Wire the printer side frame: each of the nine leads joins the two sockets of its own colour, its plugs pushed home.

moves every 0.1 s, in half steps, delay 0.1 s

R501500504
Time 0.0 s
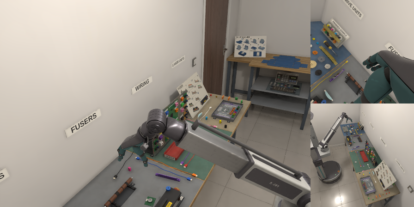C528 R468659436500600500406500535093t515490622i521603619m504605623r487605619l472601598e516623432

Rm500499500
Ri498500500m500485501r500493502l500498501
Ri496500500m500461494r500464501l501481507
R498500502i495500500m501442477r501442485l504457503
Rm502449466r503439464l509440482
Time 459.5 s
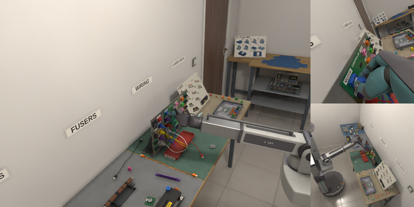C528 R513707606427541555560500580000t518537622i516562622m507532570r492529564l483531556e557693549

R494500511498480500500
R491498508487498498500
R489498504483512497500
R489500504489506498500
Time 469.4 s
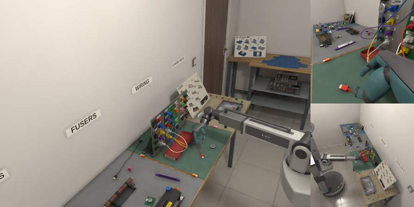C528 R562754584509576436401500486011t515526622i515569623m506536587r492531578l482532571e602717605

hold
R498500500
R498500498
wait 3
R500512488
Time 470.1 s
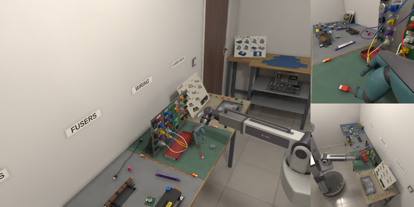C528 R562754584509576436401500486011t515526622i515569623m506536587r492531578l482532571e602717605

R504522475
R507532460500498500500
R508540454
R507544458500498500500
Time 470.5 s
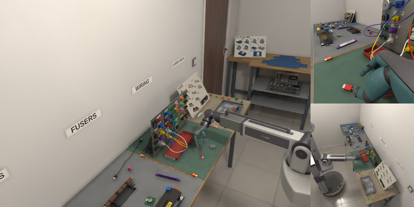C528 R562758578509576436401500486011t515526622i515569623m506536587r492531578l482532571e603721600

R504544467500496500500
R502542479
R501538492
R500526500
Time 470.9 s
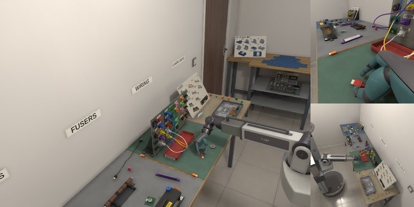C528 R564768571510576436401500484011t515526622i515569623m506536587r492531578l482532571e604729594

R498516502
Rt498500500
Rt498503500i500498500r500500499l501500500
Rt498506499i500496500m500499496r500499496l501499497
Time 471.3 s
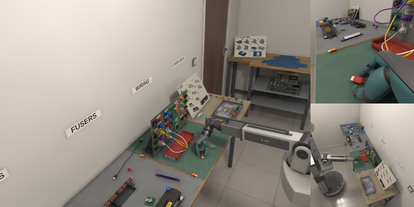C528 R564771571510576436401499484010t518527622i516568623m506536587r492531578l482532571e604731594

Ri500495499m500498496l501499496
Ri500494499m500498496r500499496l501499496
R500510498502502500500t497505499i499496499m500498496r500499496l501499496
R502510498t498505499i500495499r500499496l501500497
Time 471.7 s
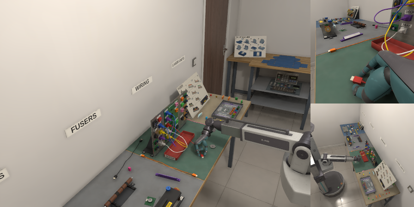C528 R564771571510576436401499484007t518529622i516567623m506534583r492530575l482531567e604731594

Rt498510497i501490498m500499497r500499496
R502510498t499515495i502484496m500499496r500499496l501500497
Ri501484497m500499496r500499496l501500496
R504506497m500499496r500499496
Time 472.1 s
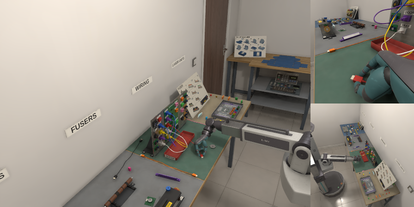C528 R563771571509577436401499485000t517537619i517566623m506533579r492529571l483531563e604731593

R504496497t500505498i501485496m500499496r500499496l501500497
R501484496t501507498i502483496m500499496r500500496l500500498
R497468496500500498500t501509498i502487497l500500498
R495458497t501506499i501495499m500500497r500500497
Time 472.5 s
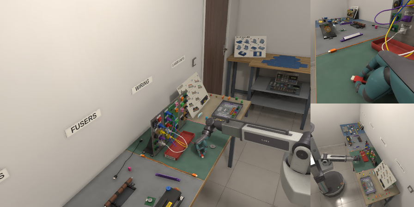C528 R564768570510577437401500485000t516536620i516562622m507532573r492528566l483531558e604728592

R495464497t500505499i500497499m500501498r500501498l501500500
R498478498m500501499l501500501
R498490500m500501501l501500502
Rr499501499
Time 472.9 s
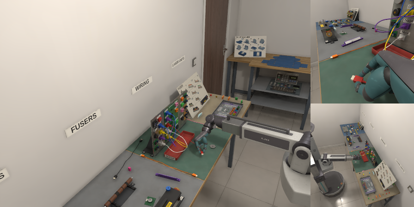C528 R563762569510577437401500485000t516536621i516564622m507532571r492529565l483531557e604723592

hold
hold
R490490502500510500500t502506498i501494499
R481478506500522500500i501493499m500500499l501500500
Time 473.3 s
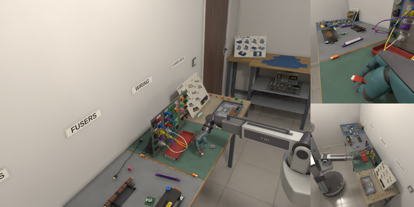C528 R562761570508577436401500487000t516536621i516564622m507533572r492529565l483531558e604723591

R473470507500530500500t501507498m500500498r500500498
R471466507500536500500
R471464507500538500500t500508497i501492498r500500498
R471466507500538500500t501510496i501489498
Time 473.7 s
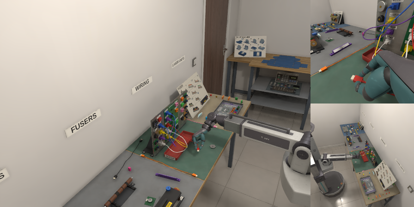C528 R556754571492577436401500512000t516537621i516563622m507533570r492529565l483531557e607717586

R471468507500538500500t501512495i501487497
R470468505500538502500t501514494i502485496
R472468505500538502500t502516493i503484495
R474470505500538500500t502518492i503482495
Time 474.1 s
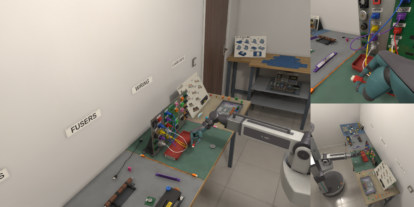C528 R549746573475577441408500540000t516537620i516563622m507533570r492529565l483531557e608711578

R474470505500538500500
R472470505500538502500t502517493
R474472503500538502500t502516493
R474472503500538500500
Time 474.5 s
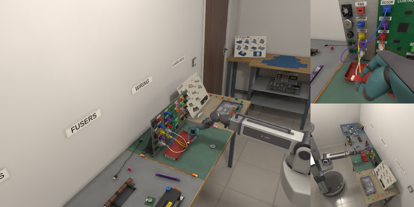C528 R544741574461576449421500561000t516538620i516563622m507533570r492529565l483531557e608707572

R474472503500538500500
R474472505500538500500t502514494i502483496m500500499l500500499
R474470505500538500500t502516493i503481495
R472472503500538500500
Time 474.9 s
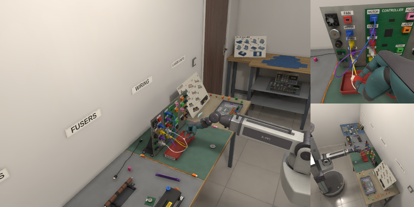C528 R538734575448577462441500581000t516537620i516563622m507533570r492529564l483531557e605702562

R472472503500538500500t502518492l501500501
R472472503500538502500t502517492i502483495
R472472503500538502500
R472470503500540500500
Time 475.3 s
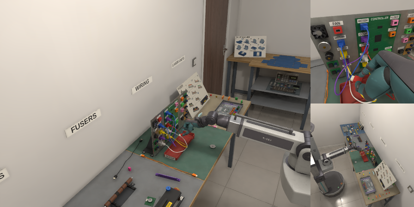C528 R532728576439576478466500594000t516537620i516562622m507533570r492529564l483531556e598697553

R472470505500540500500
R472472505500538500500
R470470503500538500500
R468470504500538500500t502518492
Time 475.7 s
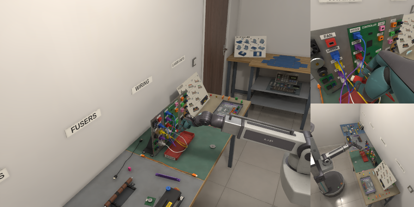C528 R525720577436576499498500600000t516537620i516562622m507533570r492529564l483531556e584689543

R468470504500538500500
R467468506500538500500
R466466504500538500500
R464466504500538500500
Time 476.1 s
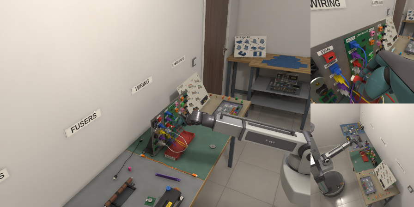C528 R519714578437576515523500597000t516537620i516563622m507533570r492529564l483531556e573685539

R463466507500536500500
R461468509500534498500
R456476514500528498500t503515493i502486496
R453486521500520500500t502509496i501492498
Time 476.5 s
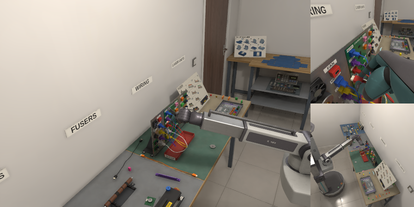C528 R510707580444577532550500587000t516538620i516563622m507533570r492529564l483531556e550676536

R461496521t502511496i501490498
R475500517t501508497i501491498
R488502510t500506498i501492498
hold
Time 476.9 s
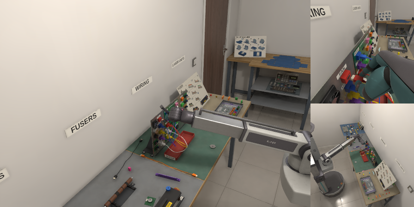C528 R504706584446577534553500585000t517538620i516564622m507533570r492529564l483531556e543676538

hold
hold
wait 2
R501500504
R501498504
